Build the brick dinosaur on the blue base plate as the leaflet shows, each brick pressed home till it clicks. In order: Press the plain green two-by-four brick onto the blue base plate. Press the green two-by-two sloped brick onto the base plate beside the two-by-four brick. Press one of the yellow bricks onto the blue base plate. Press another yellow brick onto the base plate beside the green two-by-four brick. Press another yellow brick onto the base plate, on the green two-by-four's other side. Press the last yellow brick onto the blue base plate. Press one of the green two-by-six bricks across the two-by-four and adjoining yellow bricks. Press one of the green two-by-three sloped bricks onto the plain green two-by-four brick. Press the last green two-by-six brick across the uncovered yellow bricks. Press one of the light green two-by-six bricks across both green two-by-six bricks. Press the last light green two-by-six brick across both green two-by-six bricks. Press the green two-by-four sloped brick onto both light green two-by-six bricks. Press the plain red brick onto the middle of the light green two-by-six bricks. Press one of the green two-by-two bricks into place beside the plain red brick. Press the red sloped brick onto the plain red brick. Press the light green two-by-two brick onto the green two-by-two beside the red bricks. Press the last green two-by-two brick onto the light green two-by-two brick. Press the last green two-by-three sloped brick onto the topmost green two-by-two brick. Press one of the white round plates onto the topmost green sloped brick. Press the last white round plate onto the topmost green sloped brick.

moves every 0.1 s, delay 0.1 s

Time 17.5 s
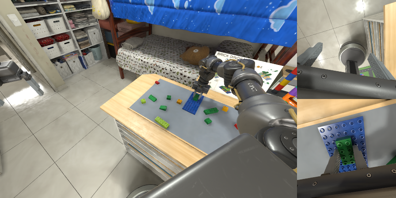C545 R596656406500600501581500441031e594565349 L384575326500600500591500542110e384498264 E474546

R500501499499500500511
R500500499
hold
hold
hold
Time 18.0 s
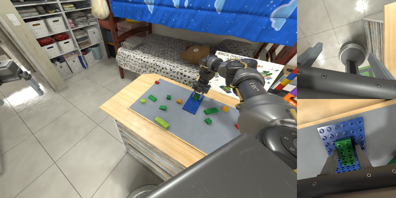C546 R596656404500600500581500441042e595564347 L384575325500600500591500542110e383498262 E474546

hold
hold
hold
hold
hold
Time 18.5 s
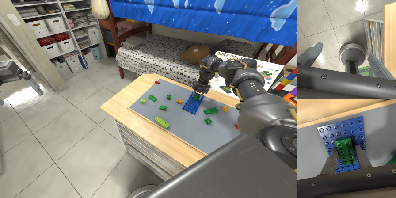C546 R596656404500600500581500441042e595564347 L384575325500600500591500542110e383498262 E474546

R500499500
R500498500
R500489500
R502480498500502500500
R512474488501515500500
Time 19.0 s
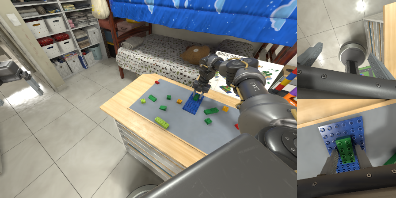C546 R596653404500600500580500441042e596562347 L384575325500600500591500542110e383498262 E474546

R524475475501531500506
R536481465500544500500e555489468
R540488462500550501500e551491467
R542493462499552500500
R541495463500552500500
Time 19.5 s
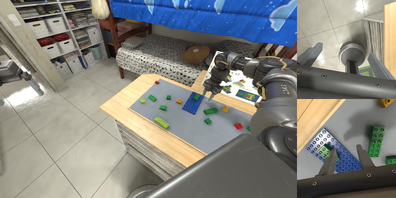C546 R611645389500600500526500403048e619558332 L383575325500600500591500542110e383499263 E474546

R542496464500552500500
R544496465500552501500
R546497466499552501500
R546498468499552500500
R546499470500552500500
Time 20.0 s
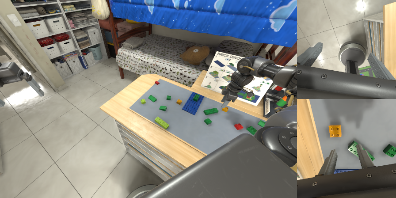C546 R632644373500600500443500418048e634556316 L383576325500600500591500542110e383499263 E474546

R547499470500552500500
R548500471500552500500
R548501472500552500500e513498479
R550502474500552500500e509499481
R551502475500552500500e507501486
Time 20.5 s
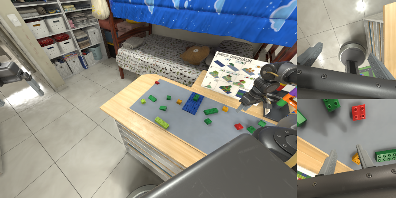C546 R655643358500600500400500491048e641553303 L384575325500600500591500542110e383498263 E474546

R552503476500551500500e504501492
R551504478500551500500
R548506480500546500500
R542507484500540499500
R531509489500530499500
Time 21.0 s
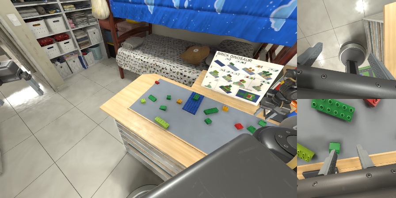C546 R677645348499600500420499560048e642554302 L383575325500600500591500542110e383498263 E474546

R521509493500520499500
R510506496500510500500
R504502498
hold
hold
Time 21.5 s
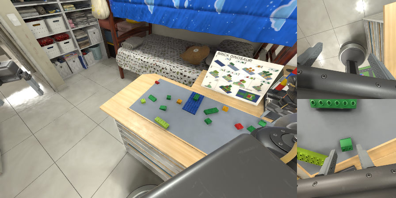C546 R684648346500600500437500578048e640557307 L384575325500600500591500542110e383498263 E474546

hold
hold
hold
R499500501
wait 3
R502508500
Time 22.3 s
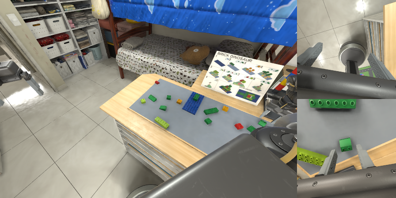C546 R684648346500600500437500578048e640557307 L384575325500600500591500542110e383498262 E474546

R504517500500501500500
R503522500
R501520500
R500515500
R500509500
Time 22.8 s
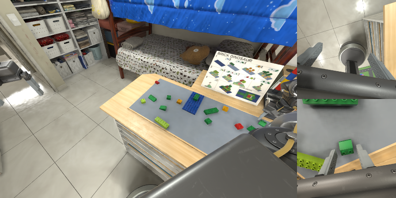C546 R685656346499600500438500578048e638561309 L384575325500600500591500542110e383498262 E474546

hold
hold
hold
R500500500500500500471
hold
hold
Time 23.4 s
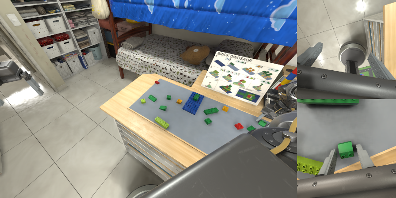C546 R685658346500600500438500578042e638561309 L384575325500600500591500542110e383498262 E474546

hold
hold
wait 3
R500490500
R499481499500497499500
R495478496500486500500
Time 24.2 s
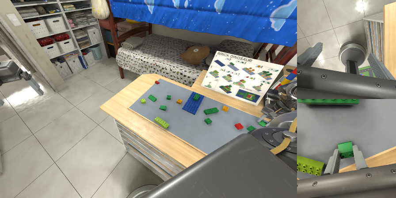C546 R685656346500600500438500578030e638559308 L384575325500600500591500542110e383498262 E474546

R490482492500474500500
R486487490500463500500
R484490489500457500500
R483492489500454500500
R483493489499454500500e510492478
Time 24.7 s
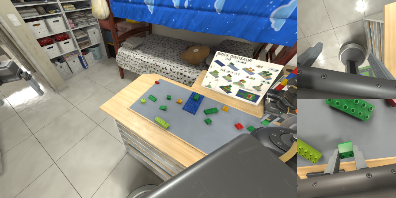C546 R680649343500600500407500537030e644552297 L384575325500600500591500542110e383498263 E474546

R483494489499455500500
R483496490500456501500
R485497489500459501500
R486498491500464501500
R489499493500473500500
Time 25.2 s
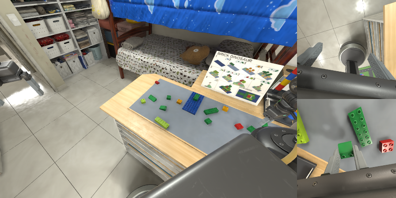C546 R672647338500600500406500467030e647548288 L384575325500600500591500542110e383498263 E474546

R493500496500482500500
R496501498500491500500
hold
hold
R500500500500500500500
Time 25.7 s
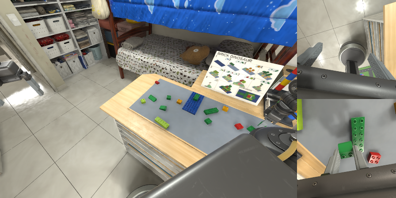C546 R669647336500600500416500446030e648547287 L384575325500600500591500542110e383498263 E474546

hold
R500499500 B500500504
B500500514
B500500530
R498500501 L498500499 B500500546
B500500558
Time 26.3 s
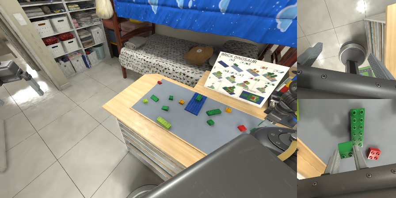C546 R669647336500600500416500446030e646547290 L383575325499600500591501542110e382498260 E474546

R497499501 L497501498 B500500567
R499499501 B500500573
B500500576
R500499500 B500500573
B500500567
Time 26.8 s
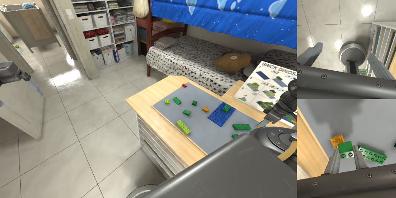C546 R669647337500600500416500446030e646547291 L383575325500600500591500542110e382498259 E474546

B500500558
B500500547
R501500499 L501499500 B500500532
R502501498 B500500517
R502501497 L502499502
